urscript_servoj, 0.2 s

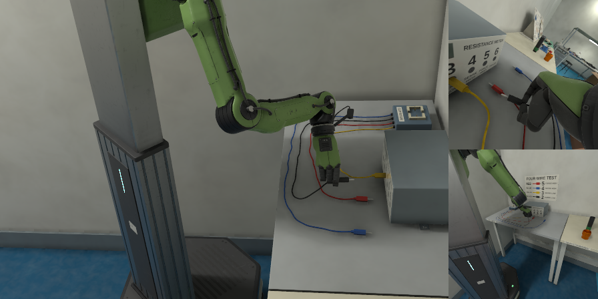R joints -14 33 92 -102 133, 250 -475 41, 2 -10 -99, -65 -75 6, 0, tips 18 37 106, 19 54 108, 7 45 66, -10 42 59. Torso joints 853. Base. Camera -705 -1388 1061, 46 69 -56, 79 -60 -9
servoj([-0.2413, 0.5766, 1.5994, -1.7823, 2.3288])
rq_move(255)
set_thumb([0.018, 0.037, 0.106])
set_index([0.019, 0.054, 0.108])
set_middle([0.007, 0.045, 0.066])
set_ring([-0.010, 0.042, 0.059])
set_torso([0.853])
set_base([0.000, 0.000, 0.0000])

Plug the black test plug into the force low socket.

servoj([-0.1076, 0.5204, 1.5224, -1.8340, 2.3448])
set_thumb([0.018, 0.039, 0.105])
set_index([0.019, 0.051, 0.106])
set_ring([-0.010, 0.041, 0.059])
set_base([0.000, 0.000, -0.0001])
